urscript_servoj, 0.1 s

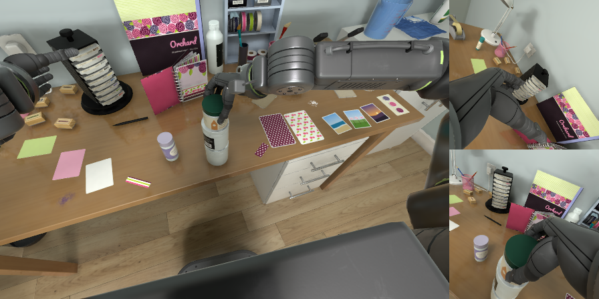R joints 98 55 -94 132 61 -52 82, 452 -60 215, -1 42 -91, 96 25 11, 53, tips 13 2 105, 18 68 105, 3 69 105, -11 64 102, -23 64 91. L joints 128 65 -115 142 -140 81 10, 504 213 340, 86 -46 -24, -37 -86 34, 81, tips 13 10 103, 18 -89 104, 3 -89 105, -11 -90 102, -24 -88 86. Torso joints 628. Camera 122 -15 536, 54 -12 -83, -21 -98 0
servoj([1.7115, 0.9666, -1.6422, 2.3097, 1.0576, -0.9006, 1.4253]) # right
rq_move(87) # right
set_thumb([0.013, 0.002, 0.105]) # right
set_index([0.018, 0.068, 0.105]) # right
set_middle([0.003, 0.069, 0.105]) # right
set_ring([-0.011, 0.064, 0.102]) # right
set_little([-0.023, 0.064, 0.091]) # right
servoj([2.2418, 1.1303, -2.0101, 2.4818, -2.4435, 1.4116, 0.1823]) # left
rq_move(0) # left
set_thumb([0.013, 0.010, 0.103]) # left
set_index([0.018, -0.089, 0.104]) # left
set_middle([0.003, -0.089, 0.105]) # left
set_ring([-0.011, -0.090, 0.102]) # left
set_little([-0.024, -0.088, 0.086]) # left
set_torso([0.628])

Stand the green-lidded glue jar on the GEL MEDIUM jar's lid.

servoj([1.7141, 0.9653, -1.6400, 2.3101, 1.0598, -0.9030, 1.4263]) # right
rq_move(82) # right
set_ring([-0.011, 0.065, 0.102]) # right
set_little([-0.023, 0.066, 0.091]) # right
